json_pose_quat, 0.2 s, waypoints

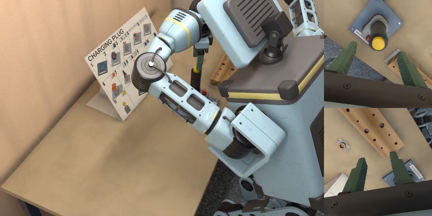R 395 -255 227, 0 -1 -100, -97 23 0, 40. L 393 -1 242, 0 1 -100, 69 -72 0, 70. Base. Camera -183 931 1091, 44 -55 -71, -78 -63 0
{"right": {"position": [0.395, -0.255, 0.227], "rotation": [0.003, 0.620, -0.785, 0.002], "gripper": 0.040}, "left": {"position": [0.393, -0.001, 0.242], "rotation": [0.002, -0.928, -0.372, -0.003], "gripper": 0.070}, "base": [0.000, 0.000, 0.000]}

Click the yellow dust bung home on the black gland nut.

{"right": {"position": [0.395, -0.256, 0.227]}, "left": {"position": [0.392, -0.001, 0.268]}}
